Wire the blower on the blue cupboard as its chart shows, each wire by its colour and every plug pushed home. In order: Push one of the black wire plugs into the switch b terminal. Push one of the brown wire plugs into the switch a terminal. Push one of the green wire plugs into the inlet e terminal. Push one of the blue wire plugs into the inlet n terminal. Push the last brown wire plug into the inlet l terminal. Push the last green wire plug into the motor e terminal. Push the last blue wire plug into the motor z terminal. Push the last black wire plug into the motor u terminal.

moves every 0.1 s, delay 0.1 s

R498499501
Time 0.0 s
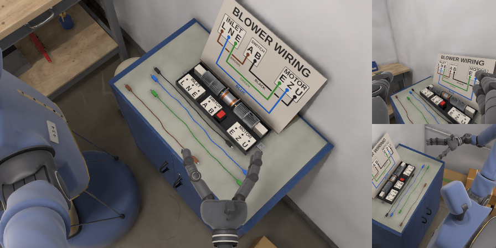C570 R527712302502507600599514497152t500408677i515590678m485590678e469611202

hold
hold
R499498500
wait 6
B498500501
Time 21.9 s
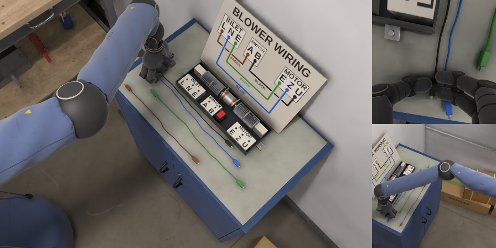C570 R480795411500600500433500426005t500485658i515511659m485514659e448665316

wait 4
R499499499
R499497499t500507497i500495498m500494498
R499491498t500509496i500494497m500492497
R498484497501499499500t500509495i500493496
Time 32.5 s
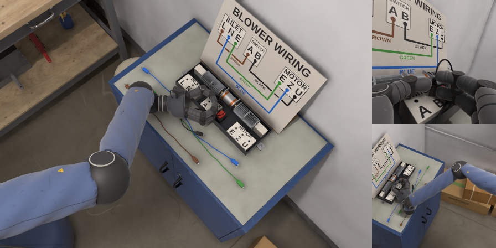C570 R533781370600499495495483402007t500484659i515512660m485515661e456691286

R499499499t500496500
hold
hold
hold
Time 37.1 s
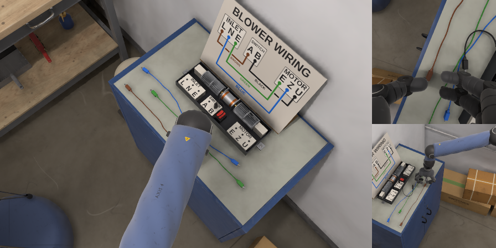C570 R512781325503599510553490584020t500478659i515520660m485521660e472656220

R498519499493514503500
R499512501495509501500
R499505500
R498501500499501500500
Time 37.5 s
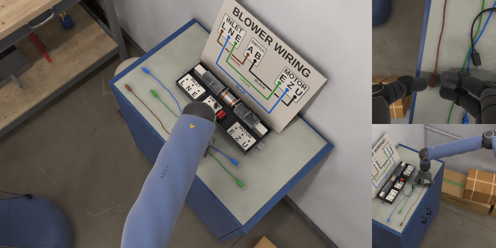C570 R512789325499600501568500573020t500478659i515520660m485521660e472660231

hold
hold
R498502500500499499500
R498506501500498499500
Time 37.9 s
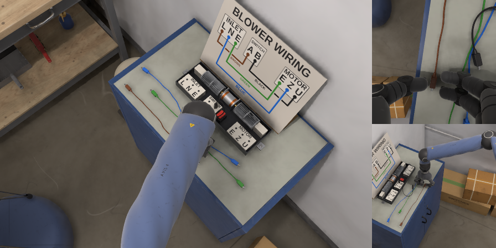C570 R512789325499600501568500573020t500478659i515520660m485521660e472661233

R497510500499498499500
R498511500
R498509500500499500500
R499506500
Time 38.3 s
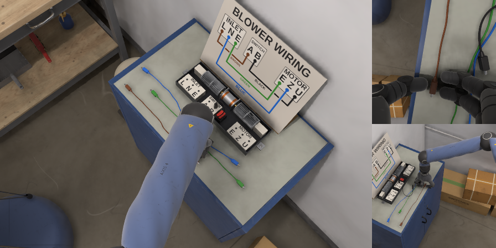C570 R511794325500600499566500575020t500478659i515520660m485521660e472663234

hold
hold
Rt500505500i500496500m500496500
Rt500506500m500495500
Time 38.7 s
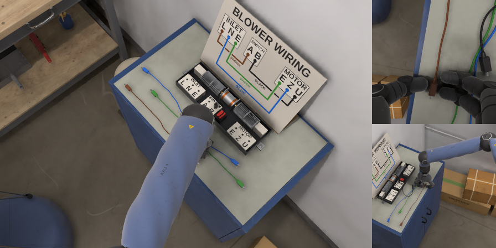C570 R511795325500600500566500575019t500478658i515520660m485520660e472664234

Ri500496500
Rt500503500i500496500m500496500
Rt500503501i500496501m500496501
Ri500496501m500496501
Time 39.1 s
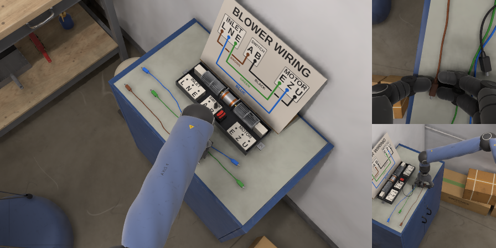C570 R512795325500600500566500575009t500484658i515515659m485515659e472664234

Rt500498500i500496500m500501500
Rt500497500i500495500
Ri500495500
Ri500495500
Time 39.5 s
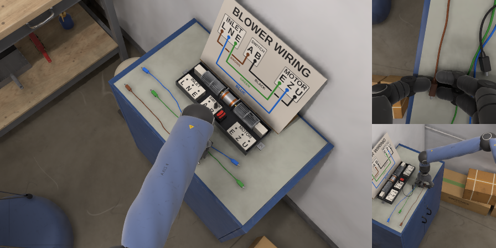C570 R512795325500600500566500575008t500483658i515511660m485515660e472664234

Ri500495500
Rt500502500i500500499m500499500
Rt500504499i500499499m500497499
Rt500506498i500498499m500496499
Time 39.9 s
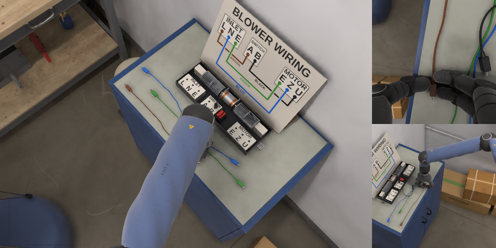C570 R512795325500600500566500575007t500482658i515508659m485515660e472664234

Ri500497499
hold
Rm500496499
hold
hold
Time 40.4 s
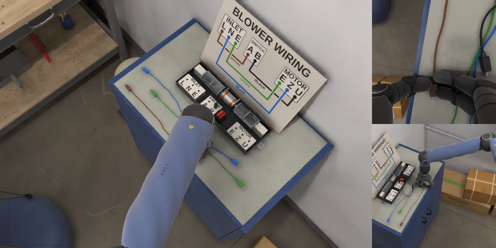C570 R512795325500600500566500575005t500484658i515509659m485514660e472664234

hold
R498498499t500507497i500495498m500494498
R498496499t500509495i500493496m500493496
R498490499500498499500t500509495m500492496
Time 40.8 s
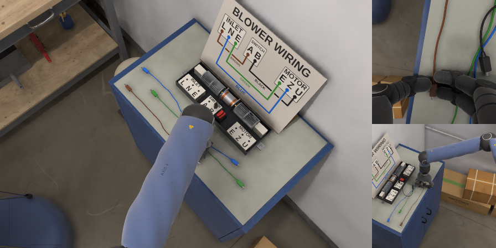C570 R512795325500600500566500575004t500484658i515509660m485514660e472664234

R498483500501495499500t500506497i500494497m500495497
R498477501502489498500m500495498e502488496
R499475502502482497500
R499475503503473494500t500507497
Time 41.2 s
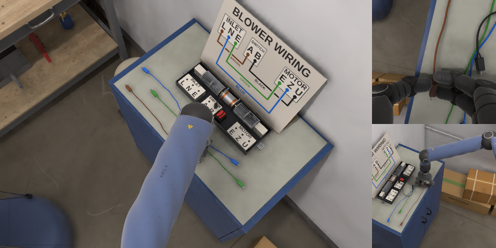C570 R511790325501600501560498580003t500485658i515509660m485514660e472660231

R499477503503467493500i500493497m500493497
R499480504502464491500t500509495i500492496m500492496
R500482506502463490500e500488487
R499485509501463489500e500490491
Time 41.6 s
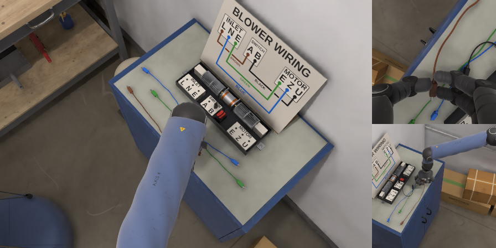C570 R512781327510599507518491598003t500485658i515509660m485514660e473654225

R500487510500462488500e500490493
R500490512498463487500
R501490512497464486500
R501490513496464484500
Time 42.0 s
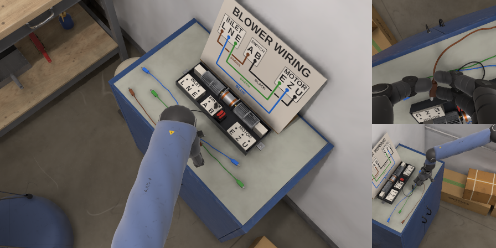C570 R513776331520597515464493593003t500485658i515509660m485514660e472649221

R500491512495465483500
R500491512494466483500e501493500
R501490513493467482500e501491503
R501490514491467481500
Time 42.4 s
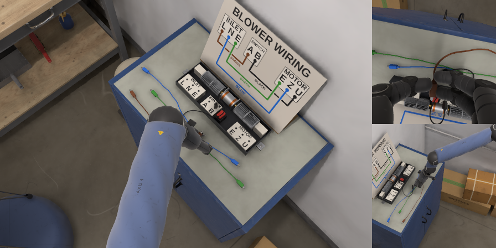C570 R514773336533592521424512564003t500486658i515509660m485514660e472647220

R500491514490468480500
R500490514488470479500
R500491514487471478500
R501491515486472477500
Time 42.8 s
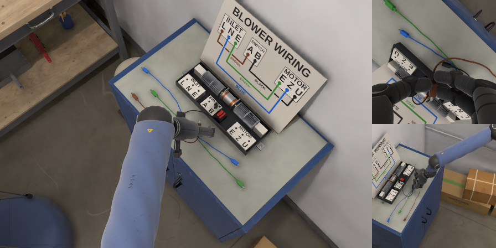C570 R516770342546585526412542520003t500486658i515509660m485514660e473643223

R501492514485474477500e502503512
R500493516483476477500e502507517
R501496516482477476500e501514515
R501498518481479475500e500514522
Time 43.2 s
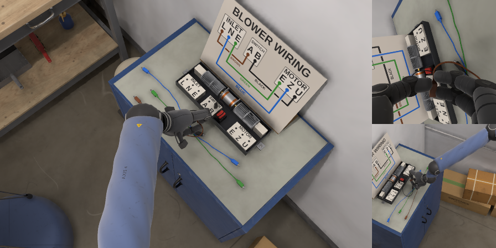C570 R517767349561574529430567476003t500486658i515509660m485514660e473643229

R501501517480481475500e499515525
R501501519480483474500e499511532
R501502519479484474500e498512533
R501502520478487474500e497515538
